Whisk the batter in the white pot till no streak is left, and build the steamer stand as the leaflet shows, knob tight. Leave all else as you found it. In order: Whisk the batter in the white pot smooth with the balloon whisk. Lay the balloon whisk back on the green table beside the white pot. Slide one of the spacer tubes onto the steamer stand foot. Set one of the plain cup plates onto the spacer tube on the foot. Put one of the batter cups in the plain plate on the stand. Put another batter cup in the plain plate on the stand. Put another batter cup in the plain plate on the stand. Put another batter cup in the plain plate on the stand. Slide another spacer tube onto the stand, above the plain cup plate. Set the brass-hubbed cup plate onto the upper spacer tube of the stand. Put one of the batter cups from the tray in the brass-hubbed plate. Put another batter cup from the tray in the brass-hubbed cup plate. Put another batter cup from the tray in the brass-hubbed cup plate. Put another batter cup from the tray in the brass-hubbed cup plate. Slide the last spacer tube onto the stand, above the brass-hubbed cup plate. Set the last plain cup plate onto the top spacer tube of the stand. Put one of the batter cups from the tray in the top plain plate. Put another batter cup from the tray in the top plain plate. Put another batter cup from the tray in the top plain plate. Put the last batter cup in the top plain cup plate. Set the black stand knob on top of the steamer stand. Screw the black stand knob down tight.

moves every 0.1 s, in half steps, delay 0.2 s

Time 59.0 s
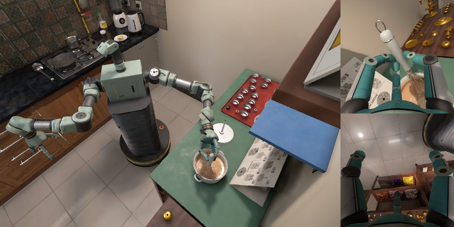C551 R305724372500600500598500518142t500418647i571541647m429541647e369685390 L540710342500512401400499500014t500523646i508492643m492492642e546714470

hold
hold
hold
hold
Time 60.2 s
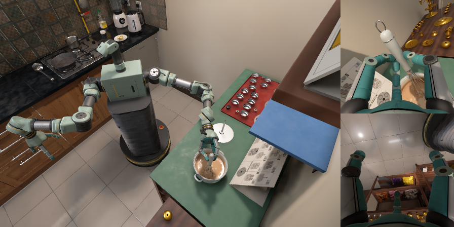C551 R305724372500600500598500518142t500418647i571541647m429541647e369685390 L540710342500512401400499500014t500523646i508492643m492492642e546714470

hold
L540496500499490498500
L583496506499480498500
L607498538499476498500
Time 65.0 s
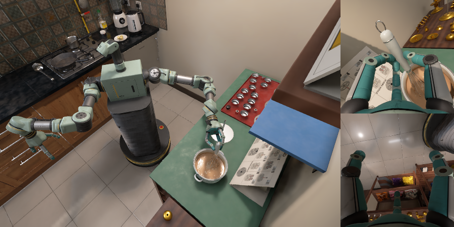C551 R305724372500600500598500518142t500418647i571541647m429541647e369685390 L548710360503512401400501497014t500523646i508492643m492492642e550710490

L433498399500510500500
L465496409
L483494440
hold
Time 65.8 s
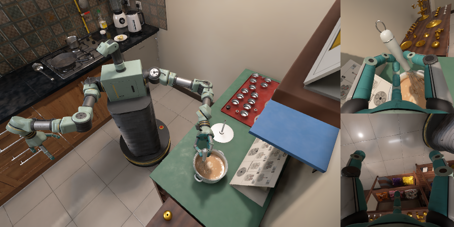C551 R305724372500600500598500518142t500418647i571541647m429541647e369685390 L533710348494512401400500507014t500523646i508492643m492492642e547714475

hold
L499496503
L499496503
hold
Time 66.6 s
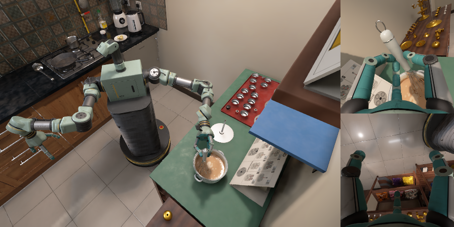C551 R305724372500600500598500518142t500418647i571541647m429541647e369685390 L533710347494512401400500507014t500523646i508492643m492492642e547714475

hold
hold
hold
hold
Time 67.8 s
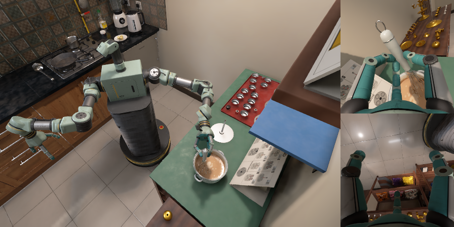C551 R305724372500600500598500518142t500418647i571541647m429541647e369685390 L533710347494512401400500507014t500523646i508492643m492492642e547714475

L623496493500470500500
L615496547500474500500
L591496597
L543496629500496500500
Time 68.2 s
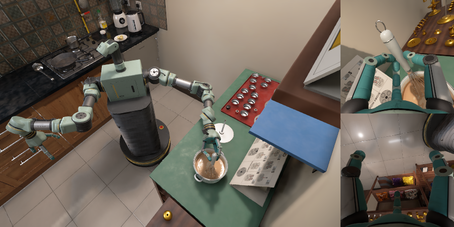C551 R305725371500600500598500518142t500418647i571541647m429541647e369685390 L548710342506512401400500494014t500523646i508492643m492492642e546714472

L496496640500506500500
L441496624500518500500
L398496595500526500500
L370496545500532500500
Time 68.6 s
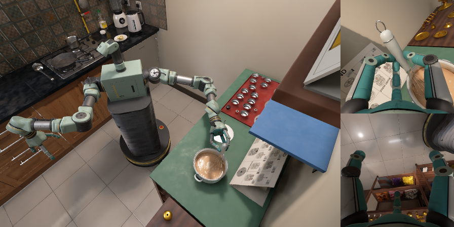C551 R305724372500600500598500518142t500418647i571541647m429541647e369685390 L556710360509512401400500490014t500523646i508492643m492492643e551710491

L361498497500532500500
L376498445500528500500
L401498404500520500500e484538385
L449496376500508500500
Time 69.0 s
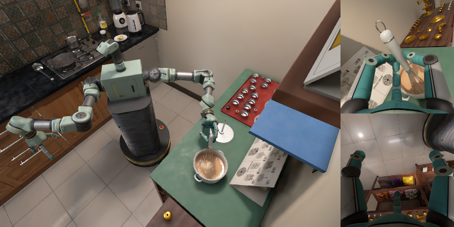C551 R305724372500600500598500518142t500418647i571541647m429541647e369685390 L538710367495512401400500505014t500523646i508492643m492492643e551709494

L491494365500494500500
L545494379500482500500
L585494407500472500500
L618496455500468500500
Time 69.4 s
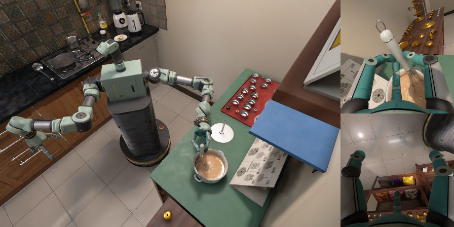C551 R305724372500600500598500518142t500418647i571541647m429541647e369685390 L531710349491512401400500509014t500523646i508492643m492492642e547714474

L631496503499468498500
L623498557500474500500
L598496599500482500500
L554496629500492500500
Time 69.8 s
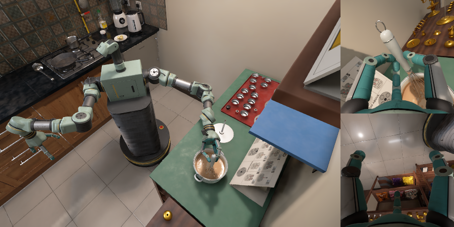C551 R305724372500600500598500518142t500418647i571541647m429541647e369685390 L547710341505512401400500495014t500523646i508492643m492492642e546715471

L504494639499504498500
L448496627499516498500
L405496601499524498500
L373498555500530500500
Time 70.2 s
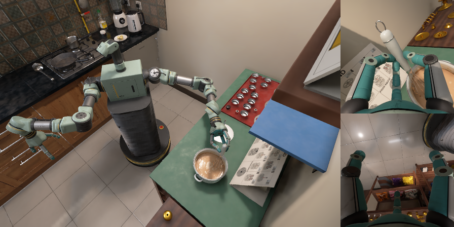C551 R305724372500600500598500518142t500418647i571541647m429541647e369685390 L556710359510512401400500490014t500523646i508492643m492492642e550711490

L362498508500532500500
L374498452500528500500e494522436
L395498411500522500500e486532390
L439496380500510500500e476536364
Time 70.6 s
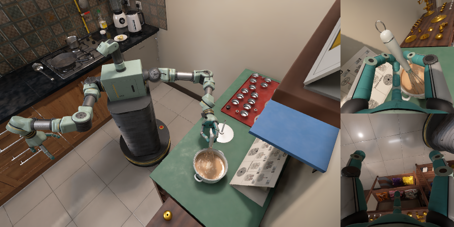C551 R305724372500600500598500518142t500418647i571541647m429541647e369685390 L539710367496512401400500504014t500523646i508492643m492492643e551709494

L483494366500498500500
L538494376500484500500
L581494400500474500500
L614496446500468500500
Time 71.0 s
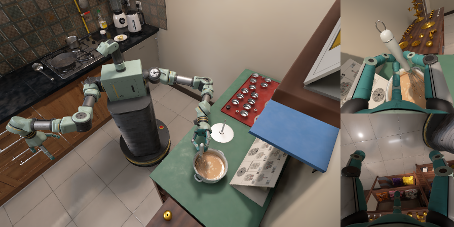C551 R305724372500600500598500518142t500418647i571541647m429541647e369685390 L531710350490512401400500510014t500523646i508492643m492492642e547714475

L630496495500466500500
L625498550500472500500
L603496595500480500500
L560496625500492500500
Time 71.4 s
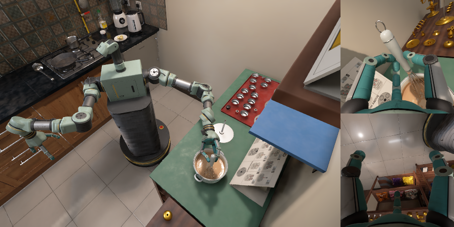C551 R305725372500600500598500518142t500418647i571541647m429541647e369685390 L547710341505512401400500495014t500523646i508492643m492492642e546715470

L513494640500502500500
L456496631500514500500
L411496607499524498500
L378496562500530500500
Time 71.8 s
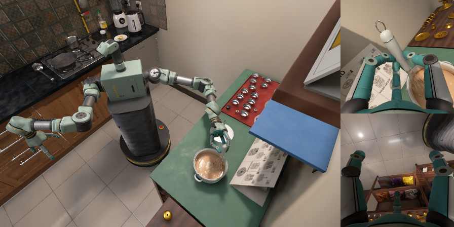C551 R305724372500600500598500518142t500418647i571541647m429541647e369684390 L557710358510512401401500490014t500523646i508492643m492492642e550711490

L362498514500532500500
L371498462500530500500
L391500418500524500500e487534400
L442496387500510500500
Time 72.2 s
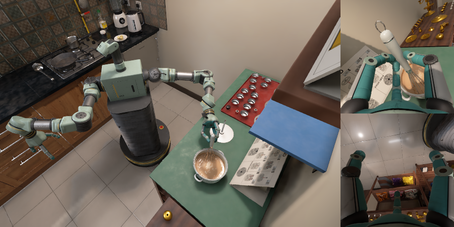C551 R305724372500600500598500518142t500418647i571541647m429541647e369685390 L540710367496512401400500504014t500523646i508492643m492492643e551709495

L487494377500498500500
L509494403502492499500
hold
hold
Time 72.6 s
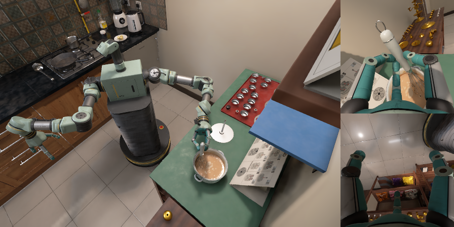C551 R305725372500600500598500518142t500418647i571541647m429541647e369685390 L531710352491512401400500509014t500523646i508492643m492492642e548714477

hold
hold
L498496501
hold
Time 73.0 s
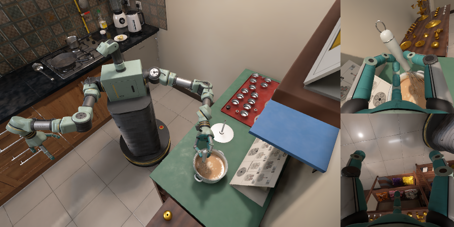C551 R305724372500600500598500518142t500418647i571541647m429541647e369685390 L533710347493513401400500507014t500523646i508492643m492492642e547714474

hold
hold
hold
hold
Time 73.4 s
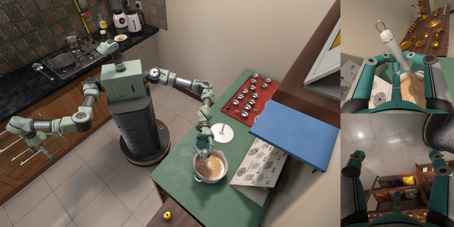C551 R305724372500600500598500518142t500418647i571541647m429541647e369685390 L533710346493513401400500507014t500523646i508492643m492492642e547714474

hold
hold
hold
hold
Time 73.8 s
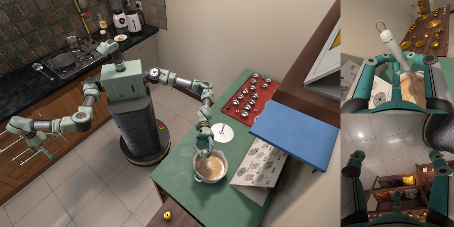C551 R305724372500600500598500518142t500418647i571541647m429541647e369685390 L533710346493513401400500507014t500523646i508492643m492492642e547714474

hold
hold
hold
hold
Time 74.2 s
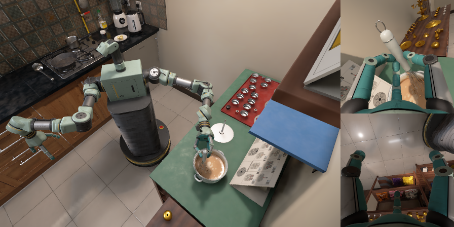C551 R305724372500600500598500518142t500418647i571541647m429541647e369685390 L533710346493513401400500507014t500523646i508492643m492492642e547714474

hold
hold
hold
hold
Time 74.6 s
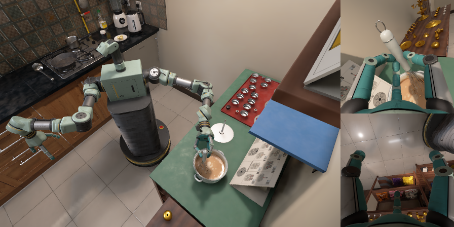C551 R305724372500600500598500518142t500418647i571541647m429541647e369685390 L533710346493513401400500507014t500523646i508492643m492492642e547714474

hold
L531496474497488499500
L565496451497478499500
L603496460497470499500
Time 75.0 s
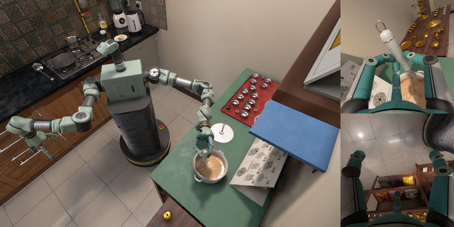C551 R305724372500600500598500518142t500418647i571541647m429541647e369685390 L533710346493513401400500507014t500523646i508492643m492492642e547714474

L621496494498470501500
L617496551500474500500
L597496597
L552496630500494500500
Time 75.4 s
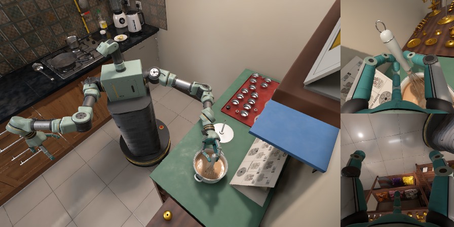C551 R305725371500600500598500518142t500418647i571541647m429541647e369685390 L547710341506512401400500494014t500523646i508492643m492492642e546716471

L504496641499504498500
L448496627499516498500
L405496601499524498500
L375496554500530500500
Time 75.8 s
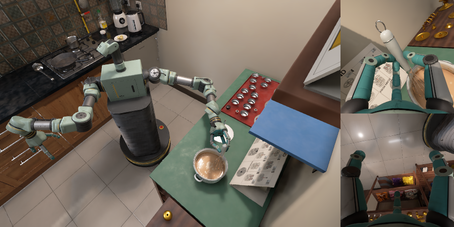C551 R305724372500600500598500518142t500418647i571541647m429541647e369684390 L556710359510512401401500490014t500523646i508492643m492492642e550711490

L362498508500532500500
L373498455500528500500
L396500412500522500500e485538395
L437496380500510500500
